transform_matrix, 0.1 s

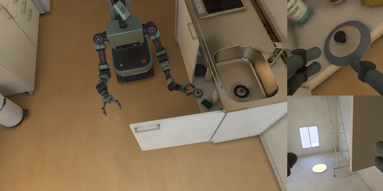R 785 -191 479, 95 30 -1, -30 95 -1, 105, tips 0 -62 146, 12 61 146, -12 61 147. L 538 529 48, 7 84 -54, 72 -42 -56, 39, tips 0 29 145, 12 -27 146, -12 -27 147. Camera 1495 103 2041, -45 -2 -89, 16 98 -11
right matrix: -0.008 -0.297 0.955 0.785 -0.010 0.955 0.297 -0.191 -1.000 -0.007 -0.010 0.479; gripper: 0.105; thumb: 0.000 -0.062 0.146; index: 0.012 0.061 0.146; middle: -0.012 0.061 0.147
left matrix: 0.693 0.718 0.067 0.538 0.354 -0.420 0.836 0.529 0.628 -0.556 -0.545 0.048; gripper: 0.039; thumb: 0.000 0.029 0.145; index: 0.012 -0.027 0.146; middle: -0.012 -0.027 0.147

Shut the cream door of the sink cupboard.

right matrix: -0.008 -0.297 0.955 0.785 -0.011 0.955 0.297 -0.191 -1.000 -0.008 -0.010 0.479; index: 0.012 0.061 0.147
left matrix: 0.769 0.632 0.092 0.532 0.223 -0.402 0.888 0.521 0.599 -0.663 -0.450 0.048; gripper: 0.038; index: 0.012 -0.027 0.147
